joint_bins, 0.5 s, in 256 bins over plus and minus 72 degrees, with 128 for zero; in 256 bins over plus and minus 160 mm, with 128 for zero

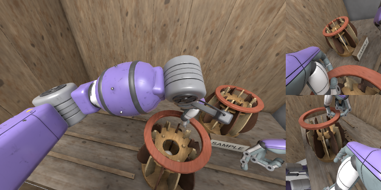R joints -28 57 58 126 113 -94 -5, 206 -321 218, -51 35 -79, 79 56 -26, 47, tips 14 4 123, 15 89 123, 6 43 74, -10 40 66. L joints 96 4 -74 112 53 -88 54, 368 -168 252, -3 1 -100, -69 72 3, 7, tips 18 -31 106, 19 -62 107, 6 -44 63, -10 -42 56. Torso joints 478. Base. Camera 147 -4 557, 77 -4 -64, -5 -100 0

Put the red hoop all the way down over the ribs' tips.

128 128 128 128 128 128 128 124 128 128 128 128 128 128 128 128 128 128 128 128 122 130 123 128 123 133 126 0 128 128 128 128 128 128 128 128 128 128 128 128 128 128 128 128
